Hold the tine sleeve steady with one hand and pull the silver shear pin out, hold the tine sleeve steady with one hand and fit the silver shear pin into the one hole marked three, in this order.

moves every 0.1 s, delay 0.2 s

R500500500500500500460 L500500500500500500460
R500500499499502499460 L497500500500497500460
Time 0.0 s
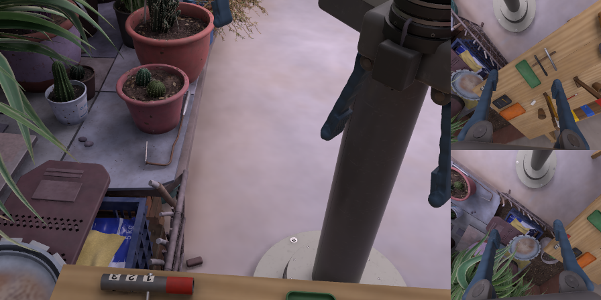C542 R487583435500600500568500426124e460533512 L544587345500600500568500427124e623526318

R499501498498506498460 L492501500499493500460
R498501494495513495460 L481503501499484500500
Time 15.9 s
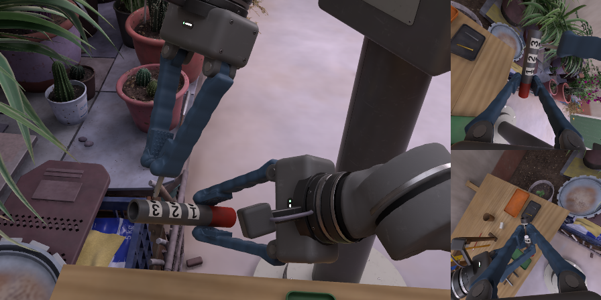C542 R483582338466580451439521577005e480540449 L494604341430558542500441581024e623565313

R499504498
R499503498
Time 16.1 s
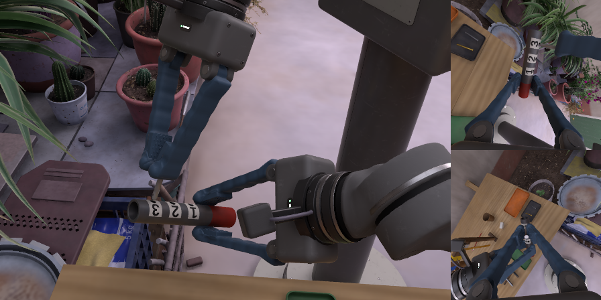C542 R482583337467581451439521577005e480541449 L494604341430558542500441581024e623565313

hold
hold
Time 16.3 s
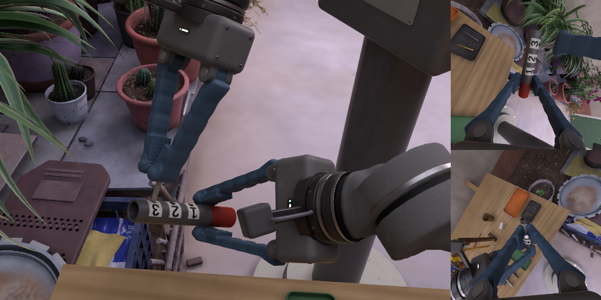C542 R482584337467581451439521577005e480541448 L494604341430558542500441581024e623565313

hold
R499503498
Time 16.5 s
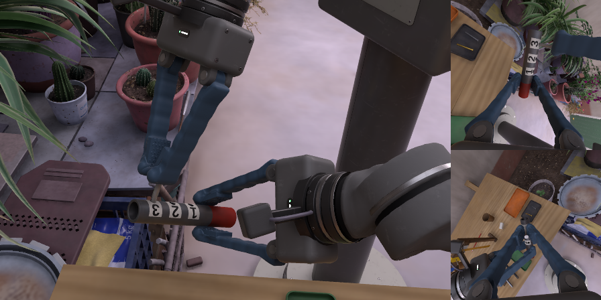C542 R482584337467581451439521577005e480541448 L494604341430558542500441581024e623565313

R498506497
R496509494
R495511493
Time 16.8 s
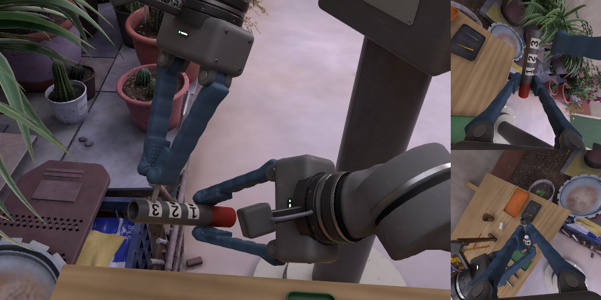C542 R482584337467581451439522577005e480541448 L494604341430558542500441581024e623565313

R495511493
R496510494500500500513
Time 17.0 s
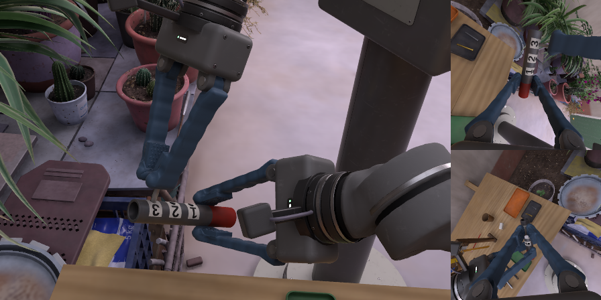C542 R482585336467581451439521577005e480542448 L494604341430558542500441581024e623565313

hold
R498504498
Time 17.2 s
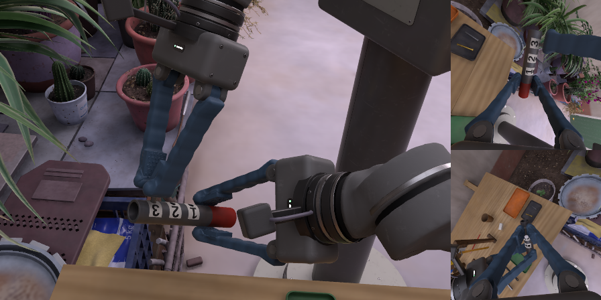C542 R481587335467581451439521577005e481544447 L494605341430558542500441581024e623565313

hold
hold
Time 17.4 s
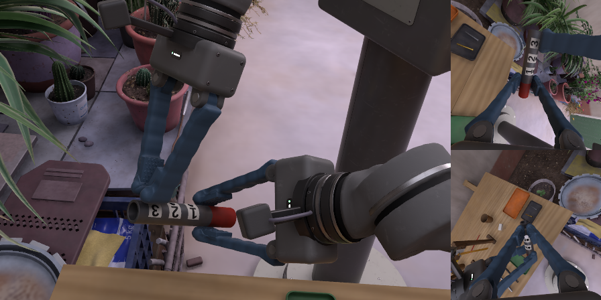C542 R480588334467581451439521577005e481544446 L494605341430558542500441581024e623565312

hold
R501499500
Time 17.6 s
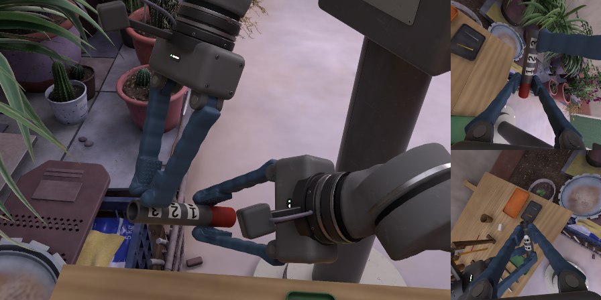C542 R480589334467581451439521577019e481545446 L494604341430558542500441581024e623565313

R503496503497499499500
R505492505493496498500
R506489508489493495500
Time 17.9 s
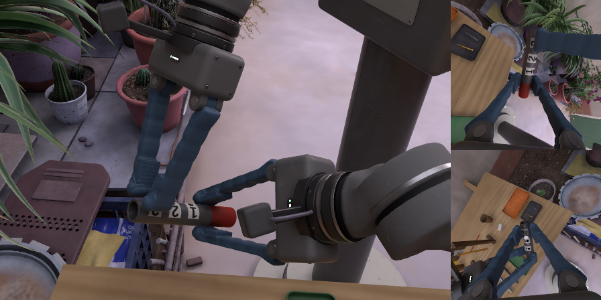C542 R480589334467581451439521577019e481545446 L494604341430558542500441581024e623565313

R506488509485490493500
R505490508483488492500
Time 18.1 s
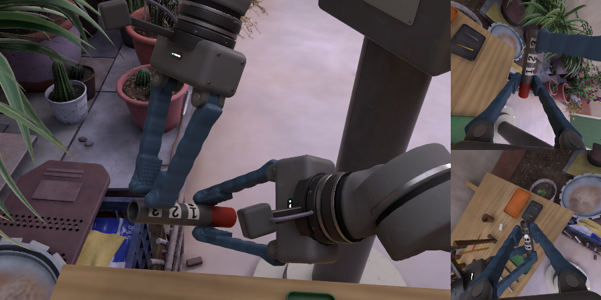C542 R481588334468580449439524575019e480545448 L494604341430558542500441581024e623565313

R503493507483487491500
R501495505484488492500
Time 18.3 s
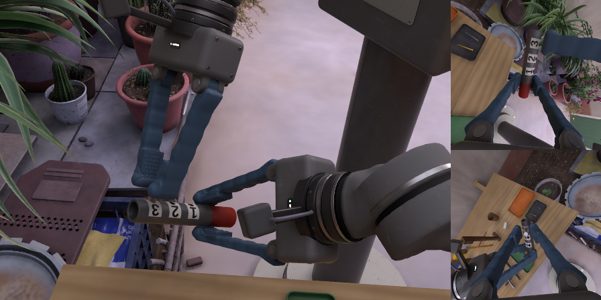C542 R482586336473577442436531571019e475548453 L494604341430558542500441581024e623565313

R500496504487490493500
R500497502491493495500
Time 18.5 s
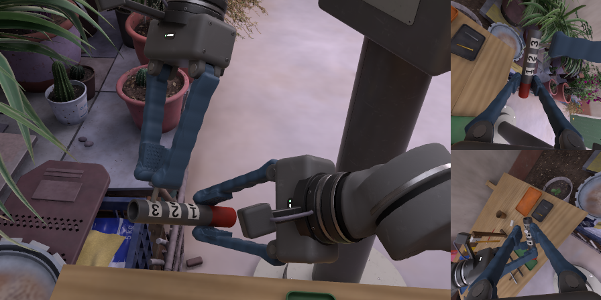C542 R482585337481572433433540563019e471553459 L494604341430558542500441581024e623565313

hold
hold
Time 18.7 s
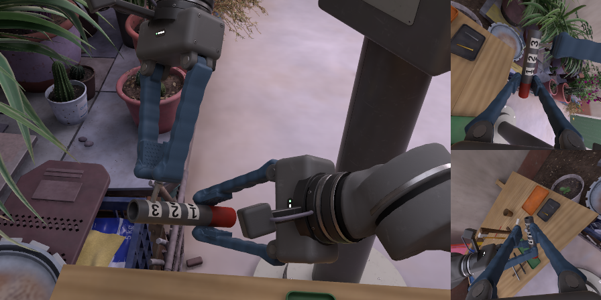C542 R482584338488567427432548555019e468559463 L494604341430558542500441581024e623565313

R500500500500499500481
R500500500500500500500
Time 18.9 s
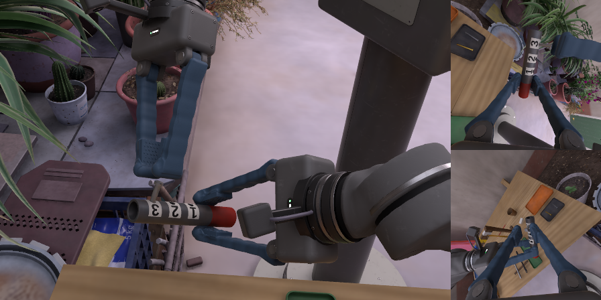C542 R482584338492565424431551551019e467562465 L494604341430558542500441581024e623565313

hold
hold
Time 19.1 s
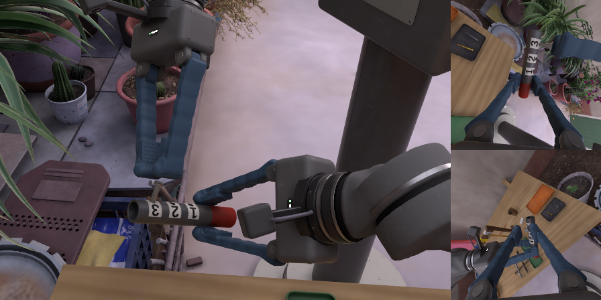C542 R482584338492564424431552551019e467562466 L494604341430558542500441581024e623565313

hold
hold
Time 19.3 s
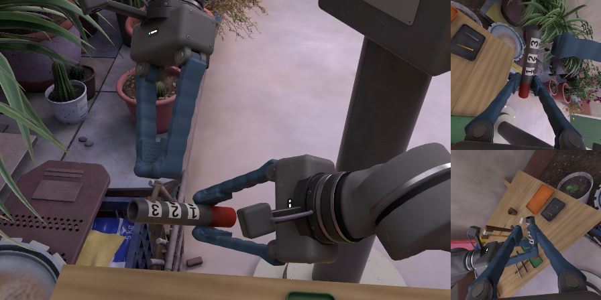C542 R482584338492565424431552551008e467562466 L494604341430558542500441581024e623565313

hold
R499502499
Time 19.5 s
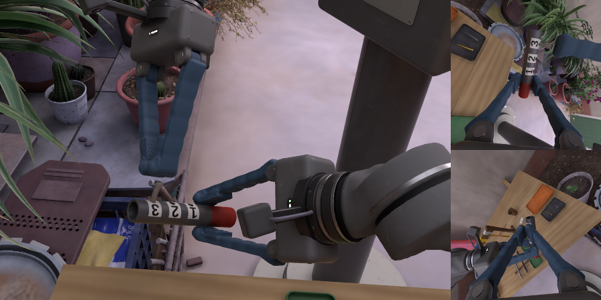C542 R482584338492564424431552551000e467562465 L494604341430558542500441581024e623565313

R498505497
R497507495
R497509494
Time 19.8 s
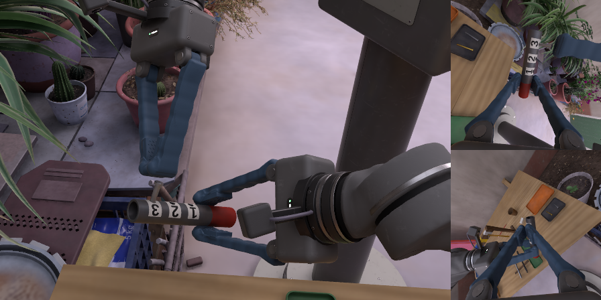C542 R482584338492564424431552551000e467562465 L494604341430558542500441581024e623565313

R497509493
R498510492
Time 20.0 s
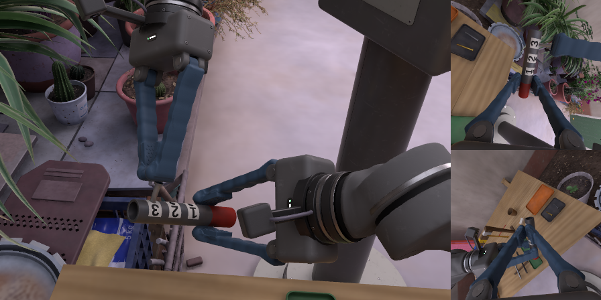C542 R482585337492564424431552551000e467563465 L494604341430558542500441581024e623565313

R497511491
R498511490
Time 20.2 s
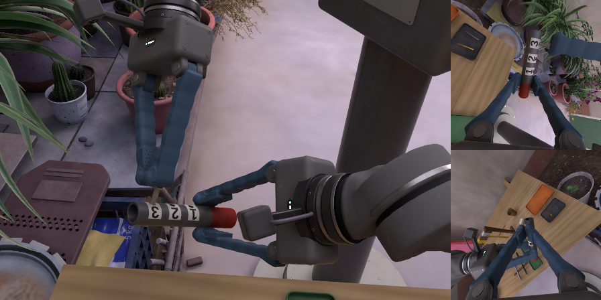C542 R481586336492564424431552551000e467563465 L494605341430558542499441581024e623565313

R498510491
R498508493
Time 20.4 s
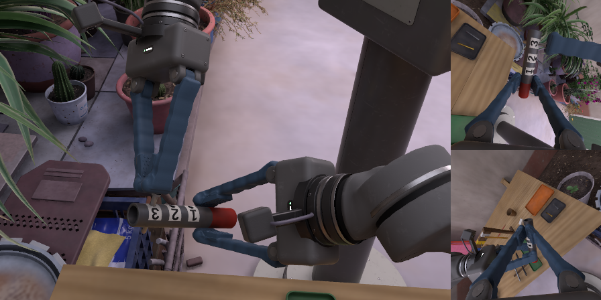C542 R481588335492565424431551551000e468564464 L494605341430558542499441580024e623565313

hold
hold
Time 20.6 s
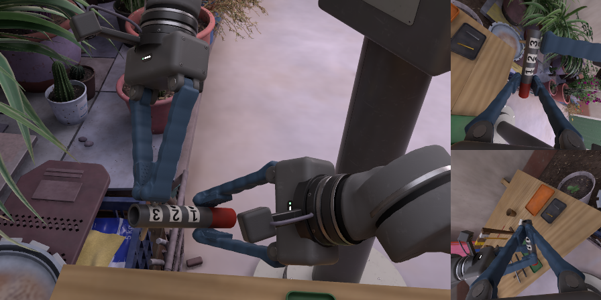C542 R480589333492564424431552551000e469565463 L494605341430558542499441581024e623565313

R500501500
R501498504500500500524
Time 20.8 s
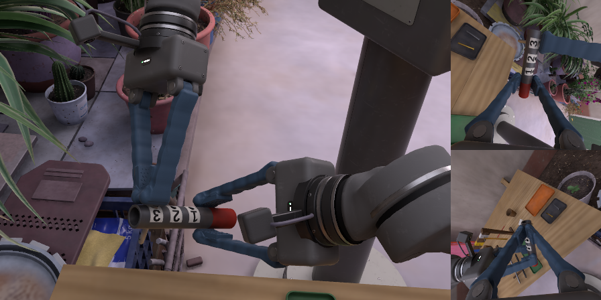C542 R480590333492564424431552551000e469566462 L494605341430558542499441580024e623565313

R503491509
R505485513
R506481514
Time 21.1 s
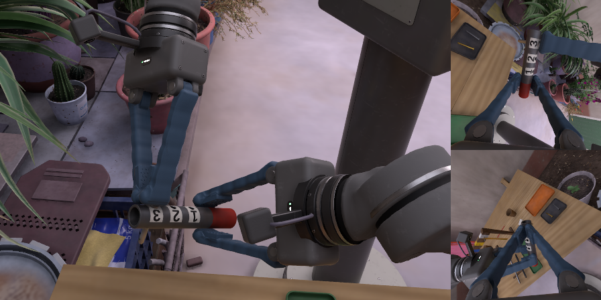C542 R480590333492564424431552551000e469566462 L494605341430558542499441580024e623565313

R506482513
hold
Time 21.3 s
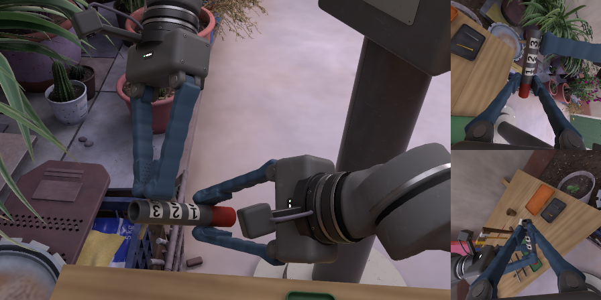C542 R481588335492564424431552551018e468565464 L494604341430558542500441581024e623565313

R503494504
hold
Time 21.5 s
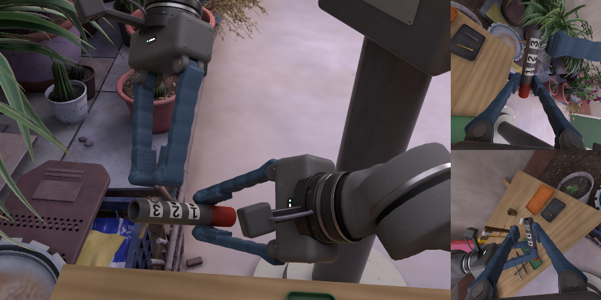C542 R482585337492564424431552551030e467563465 L494604341430558542500442581024e623565313

hold
hold
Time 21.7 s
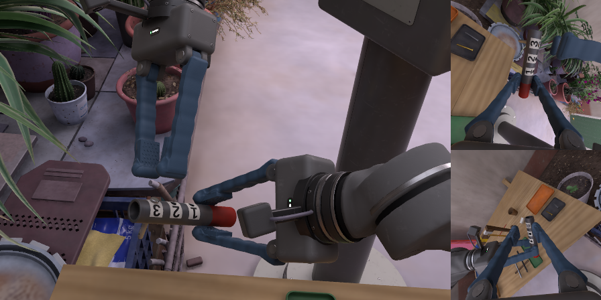C542 R483583338492564424431552551030e467562466 L494604341430558542500441581024e623565313

hold
R500496506 L499500500499500499500
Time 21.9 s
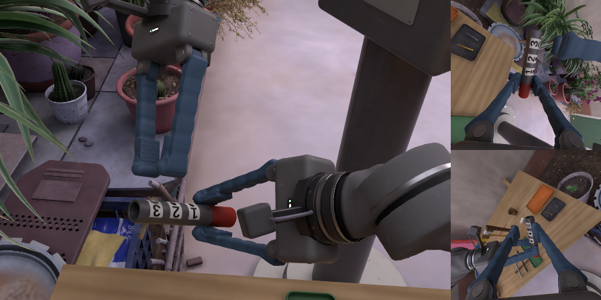C542 R483583338492564424431552551030e467562466 L494604341430558542500441581024e623565313

R499492513 L497502501497500498500
R495487527 L492509504492501494500
R490485540 L486518508485501490500
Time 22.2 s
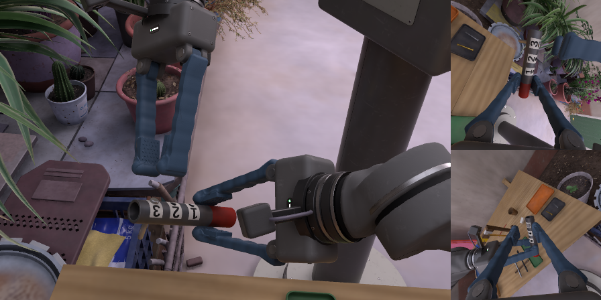C542 R483583339492564424431552551030e467562466 L494604341430558542500442581024e623565313

R482486553 L479529510477502484500
R475488562 L474537511470503479500e427482500
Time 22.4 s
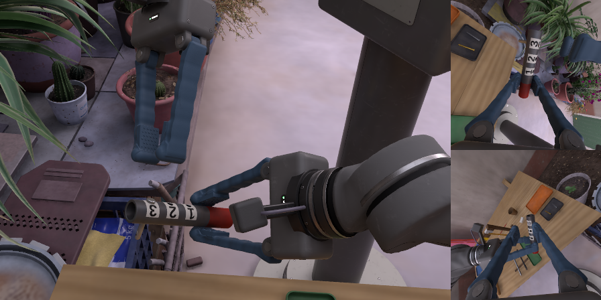C542 R482581343492564424431552551030e465561468 L492606342432562540499445583024e621564312

R470490567 L474544510466504475500e412477506
R468492569 L476548508465505473500e404473514
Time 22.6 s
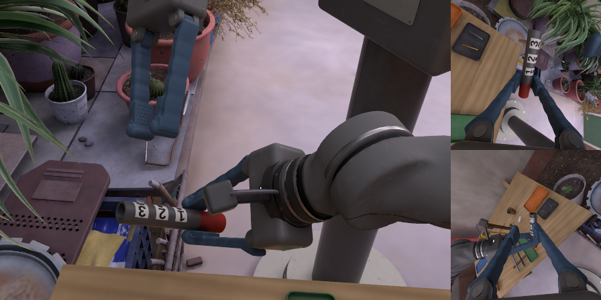C542 R479578351492564424431552551030e462560475 L489611344439572533496455589024e615563312

R467492570 L481551506465505471500
R467493570 L485553504466506470500
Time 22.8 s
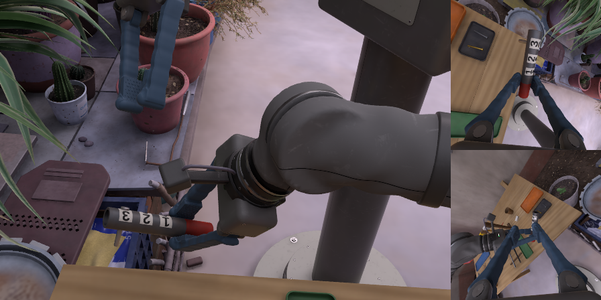C542 R474577362492564424431552551030e459560485 L485618346451584520493473596024e602561312

R467493570 L489553502469506470500
R467493569 L492552501472506472500
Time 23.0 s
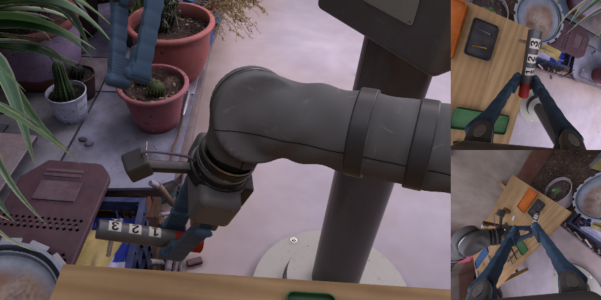C542 R469575373492564424431552551030e457561497 L482626347465594506493491599024e587557314

R469493566 L494549501478505478500
R471494561 L496545501484504484500
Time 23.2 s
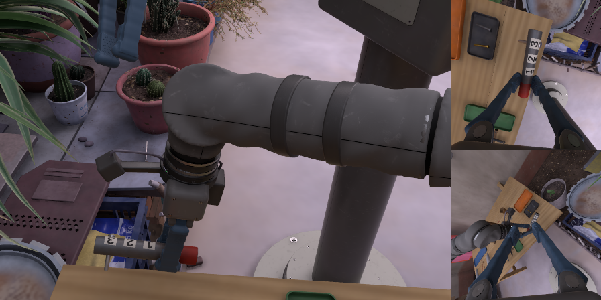C542 R463574384492564424431552551030e457561508 L480635347481598491497509600024e571554320

R477494549 L497538501490502490500
R484496535 L499531501
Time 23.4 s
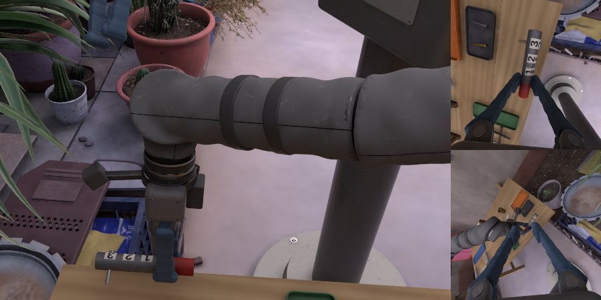C542 R458573394492564424431552551030e457562519 L479643347494598480501521598024e558553327

R491498520 L499523501
L500517500
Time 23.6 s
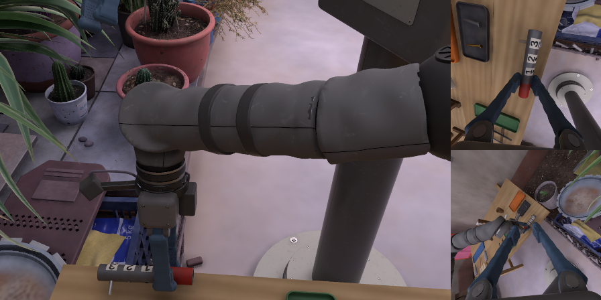C542 R454572402492564424431552551030e459562527 L478649347499597475504525597024e551555332

L500511500
L500507500
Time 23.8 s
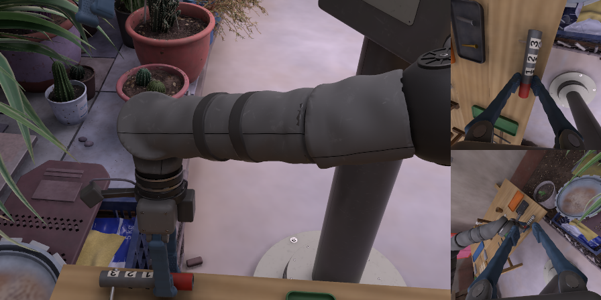C542 R453572405492564424431552551030e460562531 L478653347500596474504526596024e549558334

hold
hold
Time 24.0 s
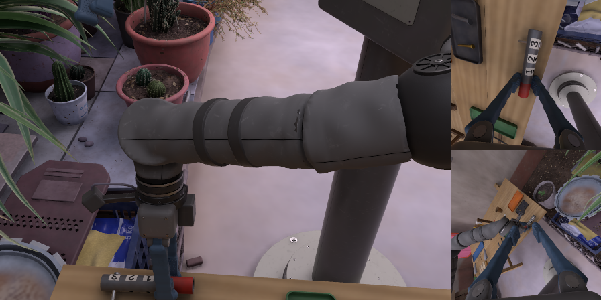C542 R453572405492564424431552551030e460562532 L478654347500596474504526596024e549559334

hold
L500504500500501500511
hold
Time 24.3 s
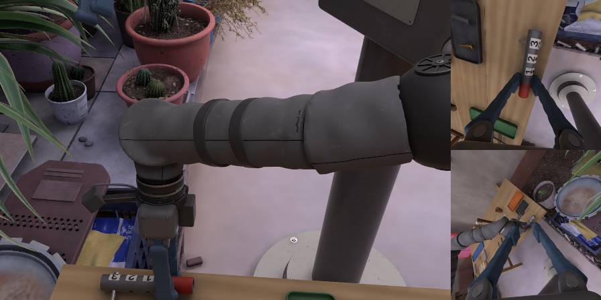C542 R453572405492564424431552551030e460562532 L478654347500596474504526596024e549559334

hold
L500504500500500500500
hold
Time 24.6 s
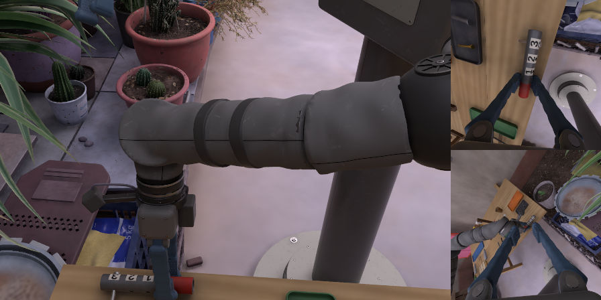C542 R453572405492564424431552551030e460562532 L478654347500597474504526596024e549559334

hold
hold
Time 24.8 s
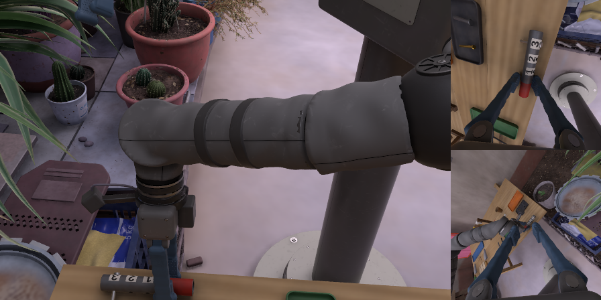C542 R453572405492564424431552551030e460562532 L478654346499596474504526596033e549559334

hold
L501504504500500500511
L501502504
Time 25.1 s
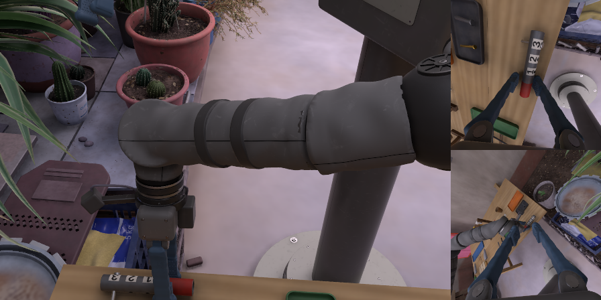C542 R453572405492564424431552551030e460562532 L478654346499596474504526596033e550559333

L501499506
L501491505
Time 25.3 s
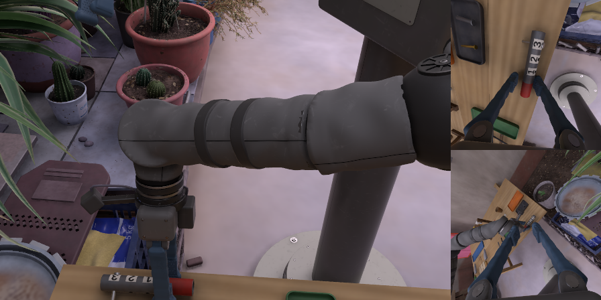C542 R453572405492564424431552551030e460562532 L478654346499596473504527596042e550559333

L500481503501500499517
R500500500 L500469501
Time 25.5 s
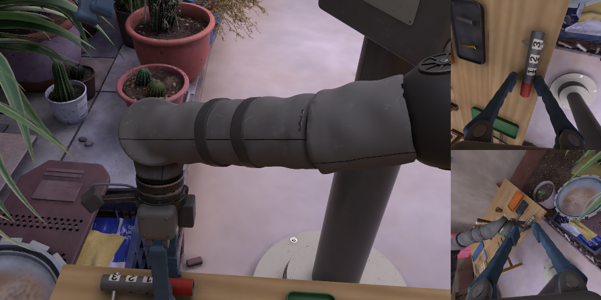C542 R453572405492564424431552551030e460562532 L478653346499596473504527596043e550559333

L500461500
L501455500500500500500
